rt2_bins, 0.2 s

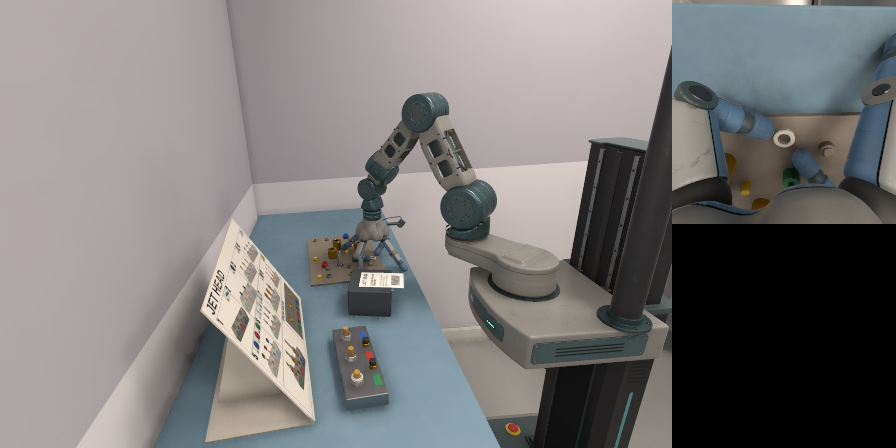R 376 -361 -3, 2 -2 -100, 70 72 0, 33, tips 0 -26 128, 126 0 137, 0 26 128, -126 0 136. Base. Camera 521 764 568, -2 -94 -35, -100 5 -6

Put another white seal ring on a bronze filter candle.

0 128 128 128 128 128 128 205 128 130 128 128 128 128 128 126 128 129 128 129 128 128 128
